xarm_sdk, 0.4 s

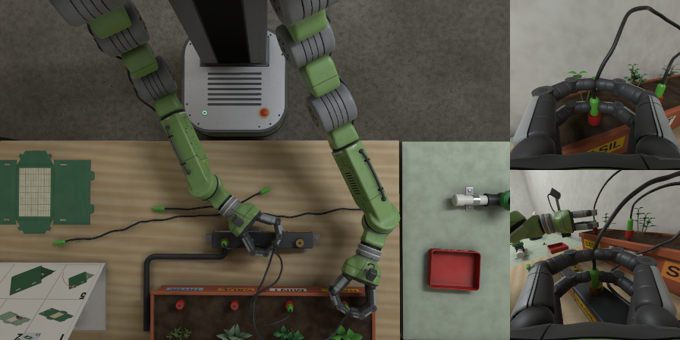R 603 165 94, 64 77 5, 77 -64 -5, 0, tips 18 -8 130, 18 6 130, -18 11 128, -18 -12 129. L 758 334 149, 94 -34 3, -34 -94 -2, 0, tips 19 7 130, 18 -7 130, -18 -12 129, -18 11 129. Base. Camera 420 132 1183, -2 -2 -100, 0 100 -2
right.set_servo_cartesian([603.3, 164.7, 94.4, -46.8, -86.2, -83.2])
right.set_gripper_position(0)
right.move_thumb(17.6, -7.6, 129.6)
right.move_index(18.4, 6.2, 129.9)
right.move_middle(-18.4, 10.9, 128.5)
right.move_ring(-18.4, -12.0, 129.1)
left.set_servo_cartesian([758.0, 334.0, 148.6, -31.4, -88.2, -168.7])
left.set_gripper_position(0)
left.move_thumb(18.5, 7.1, 130.0)
left.move_index(18.4, -7.1, 129.9)
left.move_middle(-18.4, -11.6, 129.1)
left.move_ring(-18.4, 11.1, 128.7)
base.move(0.0, 0.0, 0.0)

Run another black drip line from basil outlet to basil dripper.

right.set_servo_cartesian([602.1, 163.9, 82.6, -65.4, -85.7, -64.3])
right.move_thumb(18.1, 9.0, 117.0)
right.move_index(18.4, -19.6, 108.9)
right.move_middle(-18.4, -12.1, 112.5)
right.move_ring(-18.4, 13.0, 111.1)
left.set_servo_cartesian([758.5, 332.9, 137.6, 7.4, -89.6, -207.5])
left.move_thumb(18.4, -9.6, 117.1)
left.move_index(18.4, 18.6, 109.9)
left.move_middle(-18.4, 12.4, 111.2)
left.move_ring(-18.4, -12.1, 111.6)
base.move(-0.1, 0.0, 0.0)
